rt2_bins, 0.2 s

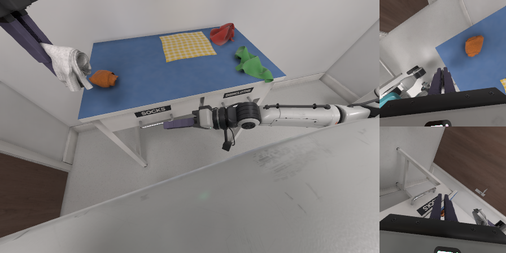R 394 -30 748, 40 83 -38, -28 51 81, 9. L 516 190 936, 0 0 -100, 92 -40 0, 8. Base. Head -19 58. Camera 135 -22 1138, 50 -17 -85, -32 -95 0

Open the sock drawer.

0 125 121 119 76 57 165 237 128 128 128 128 128 128 242 128 128 128 128 128
